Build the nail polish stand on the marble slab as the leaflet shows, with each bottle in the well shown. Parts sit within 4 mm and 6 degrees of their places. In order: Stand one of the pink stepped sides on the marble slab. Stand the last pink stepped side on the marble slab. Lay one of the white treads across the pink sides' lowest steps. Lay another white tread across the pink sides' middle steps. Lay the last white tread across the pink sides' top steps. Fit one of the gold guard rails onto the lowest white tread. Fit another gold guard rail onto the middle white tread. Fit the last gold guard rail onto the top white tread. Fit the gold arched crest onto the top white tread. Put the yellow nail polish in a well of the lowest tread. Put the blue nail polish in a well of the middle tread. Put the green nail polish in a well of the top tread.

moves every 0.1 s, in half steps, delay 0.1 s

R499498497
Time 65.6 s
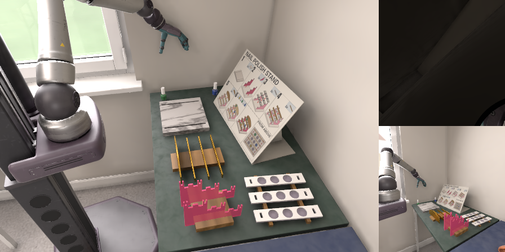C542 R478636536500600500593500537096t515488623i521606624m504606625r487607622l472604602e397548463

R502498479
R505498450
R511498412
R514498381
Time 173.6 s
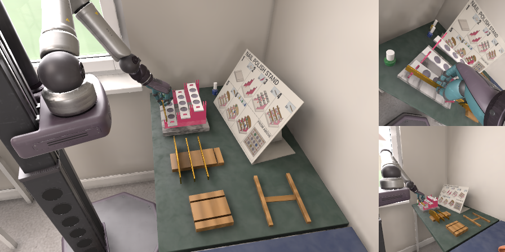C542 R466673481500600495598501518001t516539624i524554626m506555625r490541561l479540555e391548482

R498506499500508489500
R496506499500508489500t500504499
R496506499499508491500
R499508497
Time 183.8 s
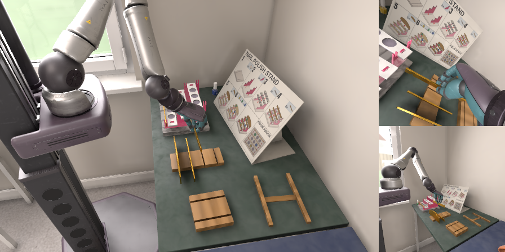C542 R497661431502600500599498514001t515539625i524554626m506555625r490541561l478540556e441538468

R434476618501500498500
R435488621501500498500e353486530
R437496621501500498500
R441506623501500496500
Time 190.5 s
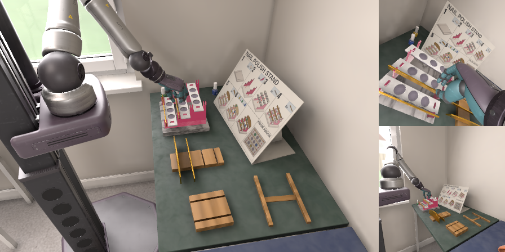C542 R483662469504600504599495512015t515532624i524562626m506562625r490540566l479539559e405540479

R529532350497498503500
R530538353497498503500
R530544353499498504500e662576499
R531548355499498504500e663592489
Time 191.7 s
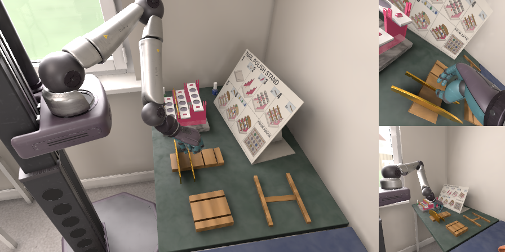C542 R495682416501600501599499515015t515532624i524562626m506562625r490540566l479539559e464571472

hold
hold
R499500497
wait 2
R498518495499500502500
R496534494
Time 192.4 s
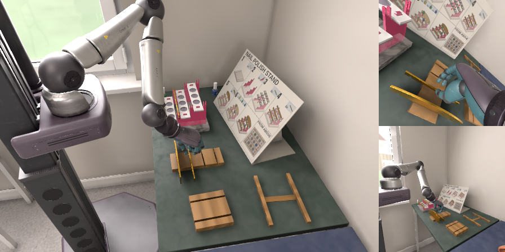C542 R495683416501600501599499515015t515532624i524562626m506562625r490540566l479539559e465573472

R496542494
R497538497
R499524497
R499512497
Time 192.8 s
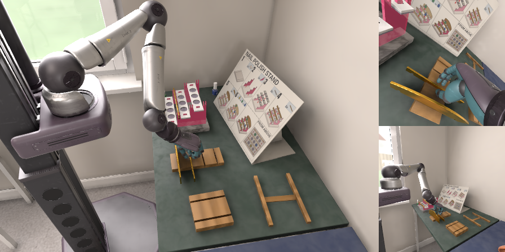C542 R495688416500600500599500515015t515532624i524562626m506562625r490540566l479539559e467577472

hold
Rt500505500i500494499m500495500
hold
Rt500505500i500494500m500495500
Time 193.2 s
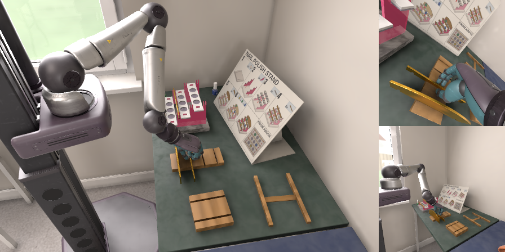C542 R495689416500600500599500515010t515534624i524558625m506559625r490540566l479539559e467579472

Rt500505500i500496500m500495500
Rt500505500i500495500m500495500
Rt500505500m500495500
Rt501504498i499498499m500499499
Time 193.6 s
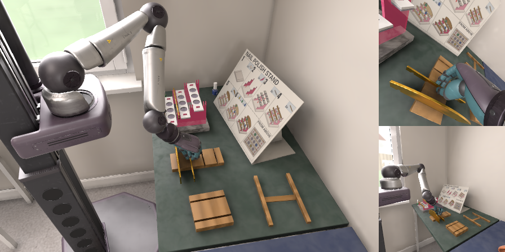C542 R495689416500600500599500515001t515537625i525554626m506554626r490540566l479539559e467579472

Rt501505498r500500498l500500498
Rr500500497
R499500497r500500497l500500497
Rr500500497e494506509
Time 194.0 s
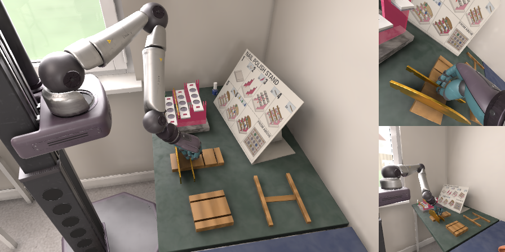C542 R495689416500600500599500515001t515538625i524554625m507555625r490540563l479539557e467579472

hold
hold
hold
hold
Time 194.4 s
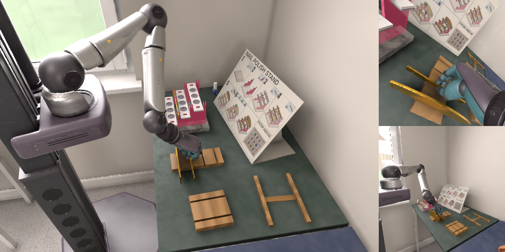C542 R495689415500600500599500515001t515538625i524554625m507555625r490540561l479539556e466580473

Rr500501499l500501499
hold
hold
R501502498
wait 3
R501492498
R499482497
R499470497
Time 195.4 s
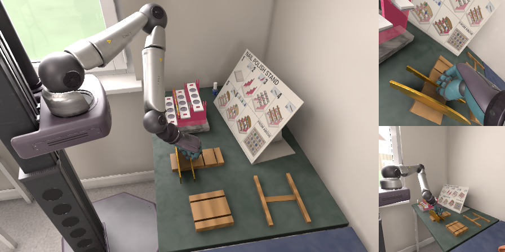C542 R495689416500600500599500515001t515538625i524554625m507555625r490541560l478540555e466579472

R498458499
R499440504
R497422512
R496400531499500497500e429384511
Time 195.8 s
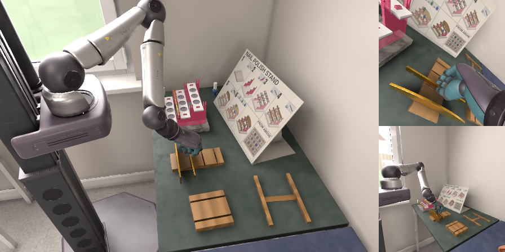C542 R495684416500600500599500515001t515538625i524554625m507555625r490541560l478540555e465573472

R493388555e393362514
R491392583
R487404604501502498500
R485422621501502496500
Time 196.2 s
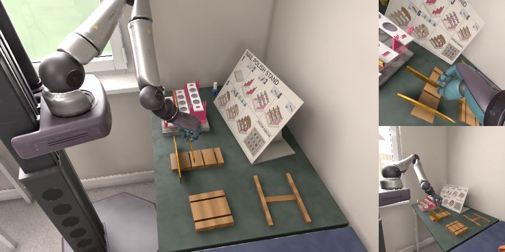C542 R495668423501600500599499515001t515538624i524554625m507555625r490541560l478540555e451553474

R485436632e342404492
R486452639e355430491
R487464643501500498500t500504499
R489474648
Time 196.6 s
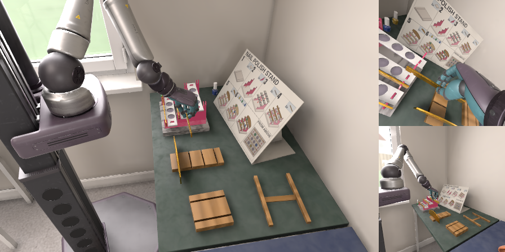C542 R493656446503600500599497514001t515538624i524554625m507555625r490541560l478540555e422534473

R489484648501498496500
R495494649
R499504644501500496500
R507514619
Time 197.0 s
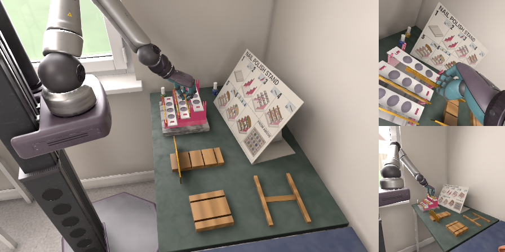C542 R492654466504600500599496514001t515538625i524554625m507555625r490541560l478540555e412533473

R513520587501500498500
R513518550
R509510525
hold
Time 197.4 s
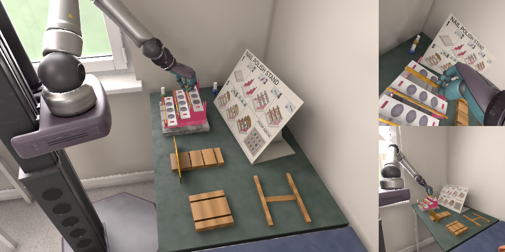C542 R493656483505600500599495514001t515538625i524554625m507555625r490541560l478540555e409537477

R501500503
hold
hold
hold
hold
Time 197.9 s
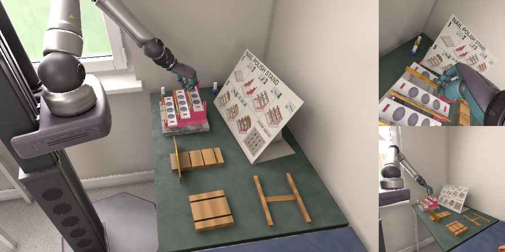C542 R494657484505600501599495515001t515538625i524554625m507555625r490541560l478540555e409538477

hold
R499502497499502502500
R499504497500504504500
R500506500500504506500
R501506498499504508500
R501510498
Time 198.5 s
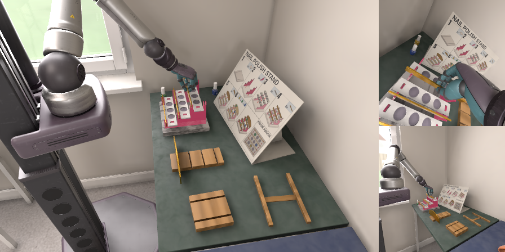C542 R494658484503600500599497513001t515538625i524554625m507555625r490541560l478540555e411538477

R501512498
R499512497
R499510497
R501506498
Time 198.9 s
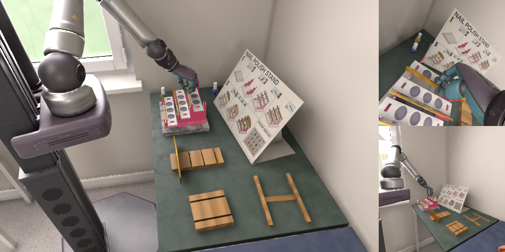C542 R494660485501600500599499512001t515538625i524554625m507555625r490541560l478540555e414537477

R503504497
R505502498
R505502498
R503502499
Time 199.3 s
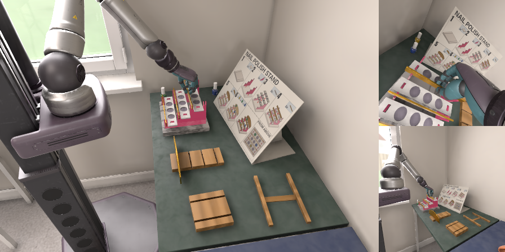C542 R495661485501600500599499512001t515538625i524554625m507555625r490541560l478540555e415539477

R498502499
R494502498
R494502498m499497499
R497504497
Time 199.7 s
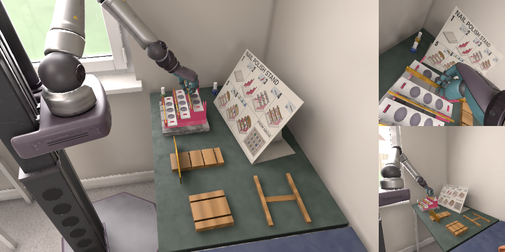C542 R494661485501600500599499512001t515538625i524554625m506555625r490541560l478540555e414539478

R499508497
R501512498
R501514498
hold
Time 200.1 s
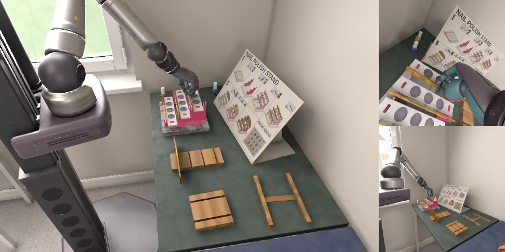C542 R494663485501600500599499512001t514538625i524554625m506554625r490541560l478540555e414540478

R499504497
hold
hold
Rt500503499i500499500m500499499
Rt500501500
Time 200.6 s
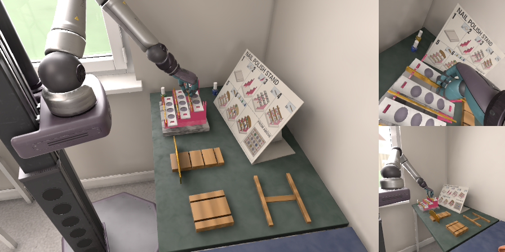C542 R494664485501600500599499512001t514538625i524554625m506554625r490541560l478540555e415541479

Rt500499500i500501500m500501500
Rt500497500i500503500m500503500
Rt500495500i500506500m500505500
Rt500494500i500506500m500506500r500500502l500500502
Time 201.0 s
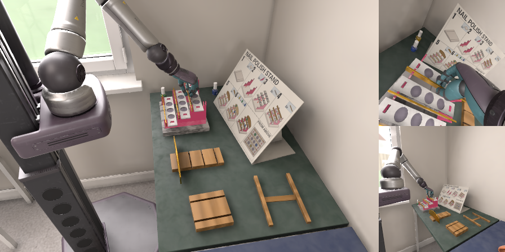C542 R494664485501600500599499512007t514535625i524557626m506558625r490541560l478540555e415541479

Rt501496500r500499503l501499503
Rt501499500
Rr500500502l500499502
Rr500500502l500500502
Rr500500502
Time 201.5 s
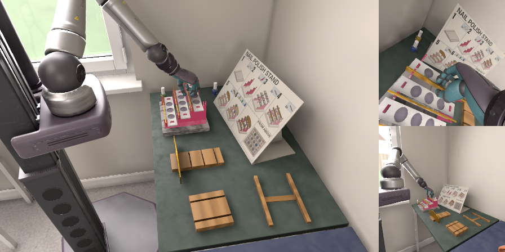C542 R494664485501600500599499512014t515532625i524561626m506562625r490540565l479539559e415541479

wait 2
R499490497
R499478497
R499466497
R499456497
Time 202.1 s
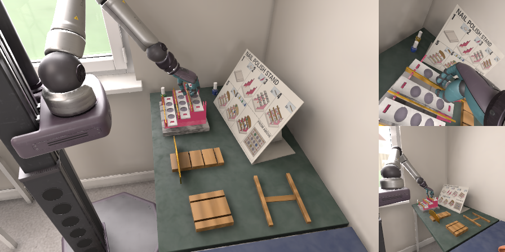C542 R494661485501600500599499512014t515532625i524561626m506562625r490540566l479539559e414539478

R499450497m501500500
R499448497
R499460497
hold
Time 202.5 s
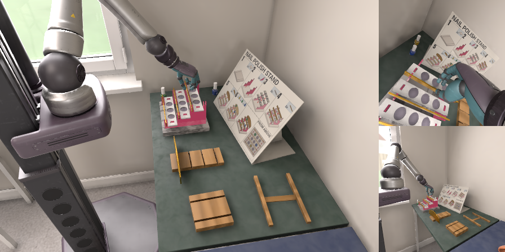C542 R494655485501600500599499512014t515532625i524561626m507562625r490540566l479539559e414534474

R499490497
hold
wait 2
Rt500499500i500503500
Rt500490502i500513503m500507502r500499505l500499501
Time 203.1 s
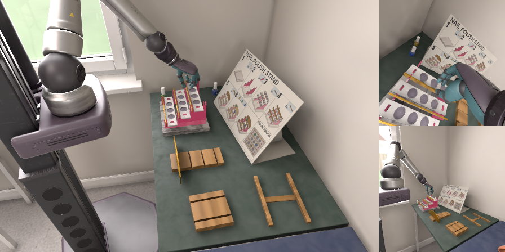C542 R494653485501600500599499512014t515532625i524561626m507562625r490540566l479539559e413532471

Rt499474502i499526503m499521503r499502527l501498515
Rt500463499i499535499m498531502r497527550l499510538
Rt500467496i497530495m498531499r496560547l494542546
Rm498521498r499557526l492562526
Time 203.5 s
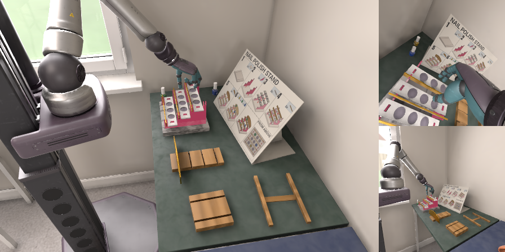C542 R494653485501600500599499512075t515501626i523594627m505588628r488553609l479542590e413532471

Ri498507498m499513497r501533506l495549504
Rr501514498l499526493
Rr500508498l500510495
hold
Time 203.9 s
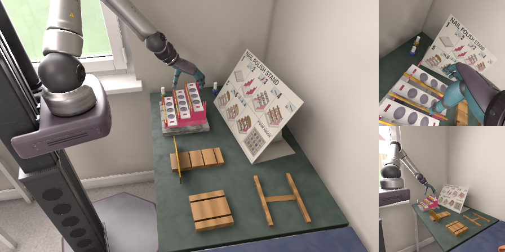C542 R494653485501600500599499512096t515488623i521606624m504605625r488603623l472602604e413532471

Rm500501500
Rr500501500
R497496486t500516501i500490501m500488500r500489500l500491504
R494492465t500517501i500488501r500488500l500490505
R489494435t500514500i500487500m500488500r500489500l500489505
